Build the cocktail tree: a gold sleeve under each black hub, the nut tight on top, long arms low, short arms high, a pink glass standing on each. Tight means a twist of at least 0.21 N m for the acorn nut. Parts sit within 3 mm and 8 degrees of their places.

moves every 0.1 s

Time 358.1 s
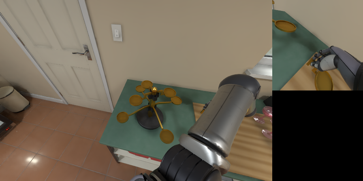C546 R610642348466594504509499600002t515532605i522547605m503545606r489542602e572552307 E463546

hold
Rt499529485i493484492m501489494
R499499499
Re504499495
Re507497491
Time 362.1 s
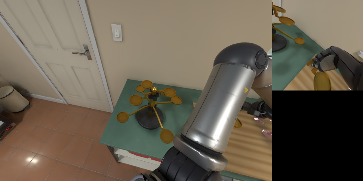C546 R603608323466594504509499600002t512532604i516548605m504545606r489542602e556530306 E463546

R499499500
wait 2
R498499501 B500500499
R497499502 B500500497
R495499503500499499500 B500499495
R492499505500498499500 B500499493
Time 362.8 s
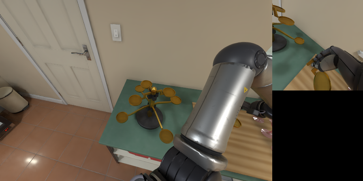C546 R603608323466594503509499600002t512532604i516548605m504545606r489542602e556529306 E463546

R490499507 B499499491
R488499508500497500500 B499499489
R487499509500497500500 B499499488
R485499510500496500500 B500499486
R483499512500496500500 B500499484
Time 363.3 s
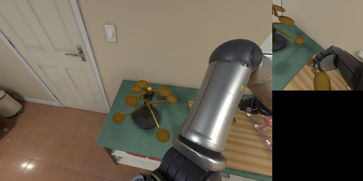C546 R598608327466594502504499600002t512532604i516548605m504545606r489542602e552528307 E463546

R481499513500496500500e487498505 B499499483
R479499514500496500500m500490495r502494497 B499498481
R478498514500495500500 B499498480
R477499515500495500500 B499498479
R475499515500495500500r501496498 B499498478
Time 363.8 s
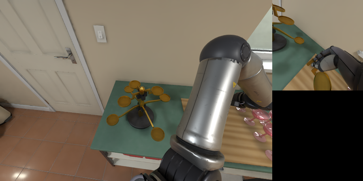C546 R589608333466594499497500600002t512532604i516548605m502545606r490542602e546526308 E463546

R474499514500494500500 B499498477
R473499515500494500500 B499498477
R473499515500494500500 B499498476
R472499514500494500500e482498503 B499498476
R472499514500494500500e482498503 B499498476
